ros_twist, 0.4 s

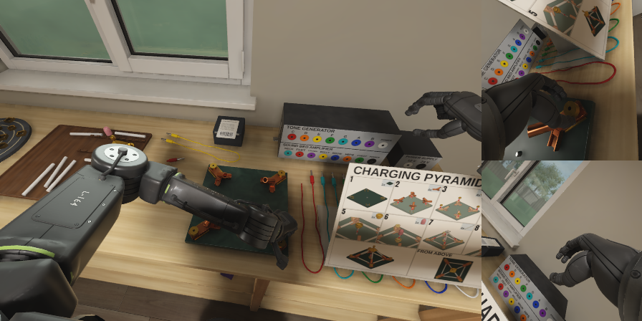R 511 -289 371, 58 27 -76, 69 32 64, 28, tips 13 19 105, 20 59 105, 5 60 105, -8 34 55, -18 33 50. L 379 -73 44, 0 1 -100, -71 70 1, 38, tips 13 -12 105, 20 -62 105, 5 -63 106, -8 -34 55, -18 -33 48. Base. Head 8 48. Camera 131 9 629, 66 9 -74, 14 -99 0

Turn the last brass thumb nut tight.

right_twist: {linear: {x: 0.001, y: 0.001, z: 0.000}, angular: {x: 0.00, y: 0.00, z: 0.00}}
right_gripper: {position: 0.028}
right_thumb: {thumb_x: 0.000, thumb_y: 0.000, thumb_z: 0.000}
right_index: {index_x: 0.000, index_y: 0.000, index_z: 0.000}
right_middle: {middle_x: 0.000, middle_y: 0.000, middle_z: 0.000}
right_ring: {ring_x: 0.000, ring_y: 0.000, ring_z: 0.000}
right_little: {little_x: 0.000, little_y: 0.000, little_z: 0.000}
left_twist: {linear: {x: 0.010, y: -0.042, z: -0.001}, angular: {x: 0.00, y: 0.00, z: 0.00}}
left_gripper: {position: 0.031}
left_thumb: {thumb_x: 0.000, thumb_y: -0.009, thumb_z: -0.003}
left_index: {index_x: 0.000, index_y: 0.000, index_z: 0.000}
left_middle: {middle_x: 0.000, middle_y: 0.000, middle_z: 0.000}
left_ring: {ring_x: 0.000, ring_y: 0.000, ring_z: 0.000}
left_little: {little_x: 0.001, little_y: 0.002, little_z: 0.004}
cmd_vel: {linear: {x: 0.000, y: 0.000}, angular: {z: 0.000}}
head: {pan: 0.00, tilt: 0.00}
